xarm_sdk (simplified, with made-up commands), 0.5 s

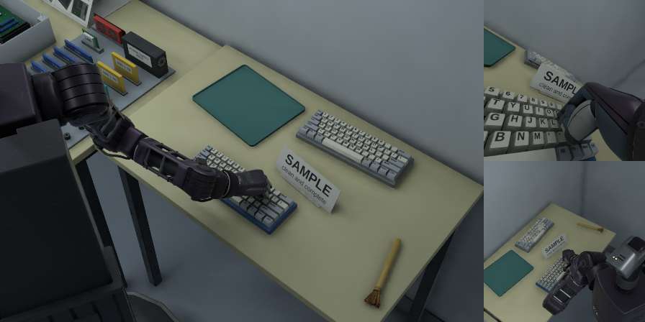R 22 -504 43, 8 -34 -94, -6 -94 33, 0, tips 18 37 67, 14 40 105, 5 37 63, -9 33 55, -19 33 50. Base. Camera -845 -168 1260, 61 -21 -76, -35 -94 -2
arm.set_servo_cartesian([22.4, -504.2, 43.2, 160.5, -5.4, -1.5])
arm.set_gripper_position(0)
arm.move_thumb(17.8, 37.0, 67.5)
arm.move_index(14.4, 40.5, 104.7)
arm.move_middle(5.1, 36.6, 62.5)
arm.move_ring(-8.7, 33.4, 55.5)
arm.move_little(-18.8, 32.9, 49.8)
base.move(0.0, 0.0, 0.0)

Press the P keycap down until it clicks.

arm.set_servo_cartesian([23.3, -505.0, 50.8, 161.2, -5.3, -1.5])
arm.move_thumb(17.6, 37.8, 67.5)
arm.move_index(14.7, 40.5, 105.0)
arm.move_middle(5.2, 36.6, 63.3)
arm.move_ring(-8.8, 33.4, 55.4)
base.move(0.0, -0.2, 0.0)
